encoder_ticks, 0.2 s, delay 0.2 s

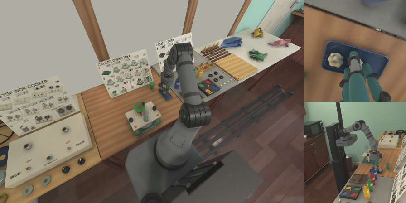R joints 69 -47 61 87 -10 38 -2, 506 -308 27, 0 0 -100, -50 -87 0, 30. Torso joints 874. Base. Head -31 55. Camera 1 132 837, 49 -29 -82, -52 -86 0
2835,1517,2741,3035,1940,2477,2022,30,874,0,0,2048,1694,2678

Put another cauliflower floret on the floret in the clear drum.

2836,1513,2715,3049,1936,2490,2020,25,874,0,0,2048,1695,2678
